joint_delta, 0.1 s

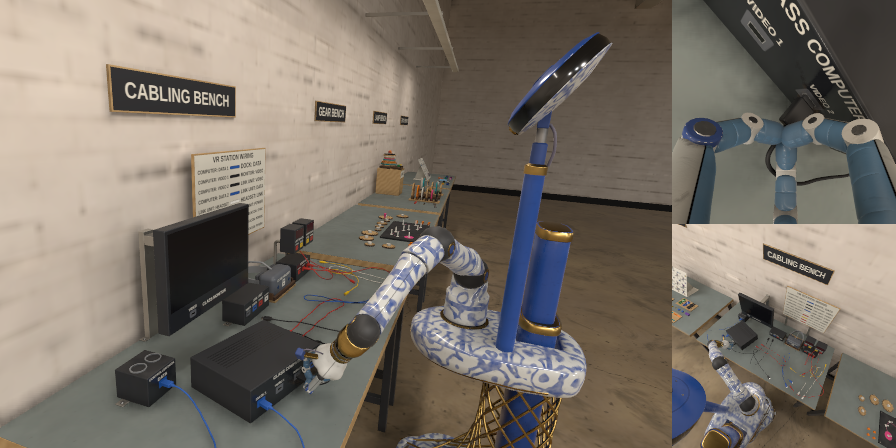R joints -70 56 -5 69 140 -58 -6, 434 491 42, 58 -19 -79, 1 -97 24, 0, tips 0 -8 134, 5 3 131, -7 6 134. Torso joints 529. Base. Camera 108 1371 702, 29 -93 -24, -95 -31 6

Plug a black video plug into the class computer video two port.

R508502499498498503495525t500523479i475486471m528482465 B500500500
